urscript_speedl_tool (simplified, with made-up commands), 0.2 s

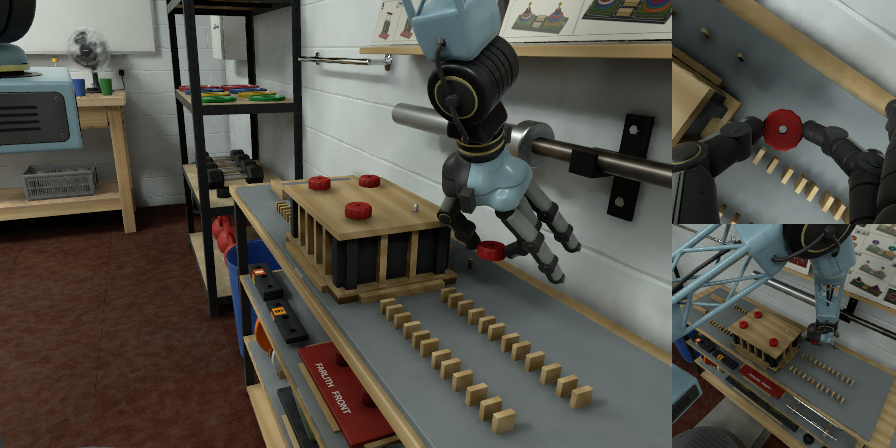R 241 274 703, 29 88 37, 80 -1 -60, 36, tips 0 -32 175, 30 106 171, 0 28 177, -30 101 174. Camera 389, 0 33 94, 100 -1 0

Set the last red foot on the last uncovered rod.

speedl(in_tool([0.027, -0.137, -0.161, 0.04, -0.02, -0.02]), a=5)
rq_move(219)
set_thumb([0.000, 0.000, 0.000])
set_index([0.000, 0.000, 0.000])
set_middle([0.000, 0.000, 0.000])
set_ring([0.000, 0.000, 0.000])
